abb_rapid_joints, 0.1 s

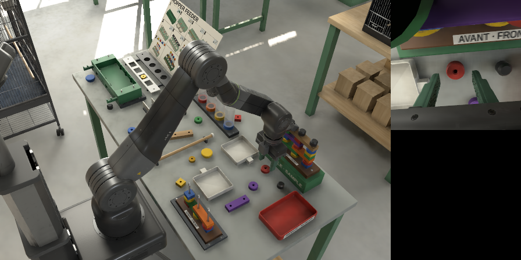R joints -1 51 77 0 52 -1, 617 -57 49, 0 0 -100, 2 -100 0, 50. Torso joints 464. Base. Camera -89 -707 1143, 37 60 -71, 86 -51 1
MoveAbsJ [-0.8,50.9,77.1,-0.1,52.1,-0.5], vmax, fine, tool0;
g_MoveTo 50.2;
Set_torso [463.8];
Set_base [0.0,0.0,0.0];

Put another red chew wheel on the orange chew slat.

MoveAbsJ [-0.9,52.7,77.3,0.0,50.1,-0.4], vmax, fine, tool0;
